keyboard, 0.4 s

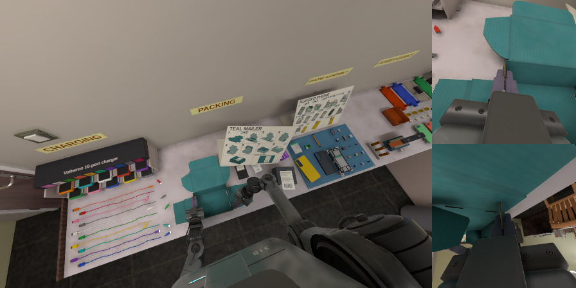R 118 961 -30, -41 76 -51, 79 3 -61, 6. L -134 942 5, -16 52 84, 98 0 19, 6. Base. Head -20 69. Camera 1847, 0 93 36, 100 0 0

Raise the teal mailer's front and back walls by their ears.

R> x6 L> x6
